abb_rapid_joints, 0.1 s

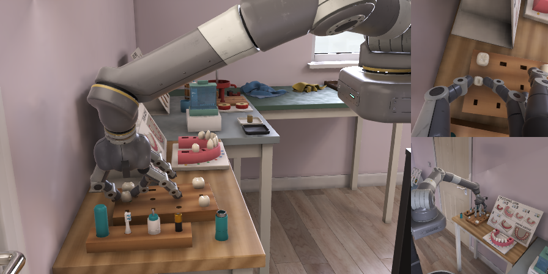R joints -62 79 -62 81 25 65 146, 660 159 52, 11 -45 -88, -95 -32 4, 20, tips 0 -26 176, 30 108 170, 0 17 177, -30 108 169. Torso joints 863. Base. Camera 410 1018 435, 8 -96 -28, -100 -8 -2
MoveAbsJ [-62.4,79.0,-61.9,81.2,25.1,65.1,146.0], vmax, fine, tool0;
g_MoveTo 19.8;
Set_thumb [0.0,-26.1,176.3];
Set_index [30.3,107.9,169.7];
Set_middle [0.0,17.0,176.8];
Set_ring [-30.3,108.1,169.0];
Set_torso [863.3];
Set_base [0.0,0.0,0.0];

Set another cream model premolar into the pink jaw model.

MoveAbsJ [-62.4,79.0,-61.9,81.2,25.0,65.3,146.0], vmax, fine, tool0;
g_MoveTo 5.0;
Set_thumb [0.0,-19.1,174.3];
Set_index [30.3,100.2,174.1];
Set_middle [0.0,10.8,174.8];
Set_ring [-30.3,100.1,174.1];
Set_base [0.2,0.0,0.0];
